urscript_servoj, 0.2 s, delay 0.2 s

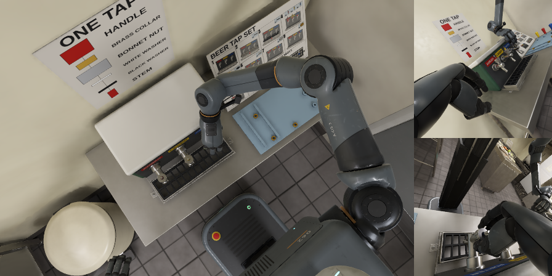R joints 86 46 -126 80 -26 58 47, 457 -114 985, 1 0 -100, -79 61 -1, 26, tips 17 25 124, 25 67 125, 6 67 125, -13 40 67. L joints -40 41 9 93 -48 58 68, 330 371 976, 37 -39 -84, -61 59 -53, 22, tips 17 -27 123, 25 -66 124, 6 -66 125, -14 -66 121. Torso joints 842. Base. Camera 316 44 2107, 15 -13 -98, -65 -76 0
servoj([1.5089, 0.8038, -2.1944, 1.3877, -0.4607, 1.0194, 0.8254]) # right
rq_move(187) # right
set_thumb([0.017, 0.025, 0.124]) # right
set_index([0.025, 0.067, 0.125]) # right
set_middle([0.006, 0.067, 0.125]) # right
set_ring([-0.013, 0.040, 0.067]) # right
servoj([-0.6961, 0.7195, 0.1554, 1.6181, -0.8421, 1.0093, 1.1950]) # left
rq_move(197) # left
set_thumb([0.017, -0.027, 0.123]) # left
set_index([0.025, -0.066, 0.124]) # left
set_middle([0.006, -0.066, 0.125]) # left
set_ring([-0.014, -0.066, 0.121]) # left
set_torso([0.842])
set_base([0.000, 0.000, 0.0000])

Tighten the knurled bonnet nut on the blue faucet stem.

servoj([1.4942, 0.8830, -2.1920, 1.4786, -0.4002, 0.8620, 0.9686]) # right
rq_move(234) # right
set_thumb([0.018, 0.041, 0.120]) # right
set_index([0.024, 0.059, 0.122]) # right
set_middle([0.006, 0.061, 0.122]) # right
set_ring([-0.013, 0.040, 0.064]) # right
servoj([-0.6955, 0.7183, 0.1546, 1.6160, -0.8417, 1.0106, 1.1926]) # left
rq_move(196) # left
set_base([0.000, 0.000, -0.0001])
